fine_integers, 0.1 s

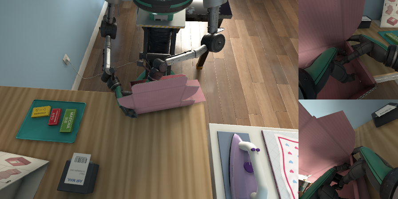R 528 -75 862, 10 93 -35, 99 -13 -4, 96, tips 12 -12 123, 24 106 124, 6 107 125, -10 41 68, -21 39 59. L 478 -94 825, 9 -60 -80, -99 -15 0, 82, tips 16 -10 123, 15 -107 123, 3 -106 125, -10 -38 59, -21 -38 54. Base. Camera 861 27 1551, -47 -6 -88, -10 99 -2
52772,-7549,86240,-15834,-13553,-10631,9600,1242,-1155,12293,2387,10589,12425,602,10652,12537,-975,4087,6839,-2097,3907,5917,47779,-9387,82480,20019,-17139,6701,8204,1649,-952,12301,1510,-10672,12269,348,-10640,12500,-979,-3754,5866,-2129,-3778,5411,0,0,0

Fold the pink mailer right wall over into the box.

52668,-7391,85830,-16161,-13253,-11128,9600,686,-1055,12198,2426,10632,12468,647,10582,12580,-980,4063,6796,-2125,3826,5885,47912,-9312,82547,19411,-17673,6493,8122,1623,-980,12291,1642,-10620,12344,394,-10692,12517,-956,-3715,5895,-2038,-3774,5428,-6,-8,-2
